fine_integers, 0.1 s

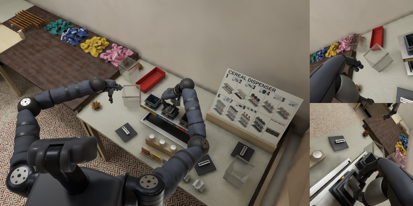R 649 -249 247, 6 -9 -99, 25 97 -7, 26, tips 15 27 124, 24 66 126, 6 69 126, -10 40 66, -22 39 60. L 651 69 308, 0 1 -100, -100 3 0, 77, tips 15 -1 124, 24 -92 126, 6 -93 126, -10 -40 66, -22 -39 59. Base. Camera -196 -320 1337, 61 11 -78, 12 -99 -5
64927,-24896,24745,3842,30386,-1283,2554,1488,2713,12440,2383,6606,12576,632,6928,12587,-1001,4020,6581,-2154,3904,5959,65137,6935,30770,-21788,22549,19,7658,1488,-97,12449,2374,-9224,12560,638,-9286,12551,-968,-4011,6572,-2154,-3928,5937,0,0,0

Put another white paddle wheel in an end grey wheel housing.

63554,-25252,27125,4102,30465,-1630,2533,1502,2664,12439,2382,6633,12576,633,6704,12584,-1006,4032,6619,-2098,3912,5901,65098,6927,30798,-21785,22546,15,7658,1486,-111,12450,2377,-9204,12562,637,-9267,12550,-975,-4071,6486,-2127,-3922,5880,1,0,-2
